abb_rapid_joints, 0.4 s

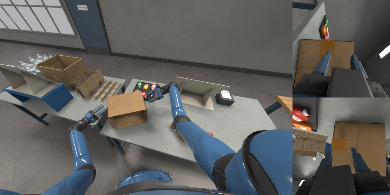R joints 10 41 57 57 -98 76, 674 -128 141, 7 83 -55, -96 -9 -26, 56. L joints 27 15 75 95 -77 -8, 621 251 143, 64 -76 8, -14 -1 99, 56. Torso joints 601. Base. Head -9 47. Camera 109 -13 767, 67 -11 -73, -16 -99 0
T_ROB_R: MoveAbsJ [9.6,41.2,56.9,57.0,-98.3,75.9], vmax, fine, tool0;
T_ROB_R: g_MoveTo 56.3;
T_ROB_L: MoveAbsJ [27.3,14.9,74.9,94.7,-77.1,-7.8], vmax, fine, tool0;
T_ROB_L: g_MoveTo 56.0;
Set_torso [601.4];
Set_base [0.0,0.0,0.0];
Set_head [-9.1,47.1];

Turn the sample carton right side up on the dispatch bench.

T_ROB_R: MoveAbsJ [11.3,27.0,73.7,67.0,-83.2,47.9], vmax, fine, tool0;
T_ROB_L: MoveAbsJ [27.3,14.9,75.0,94.6,-77.1,-7.8], vmax, fine, tool0;
Set_base [-0.1,-0.1,0.0];
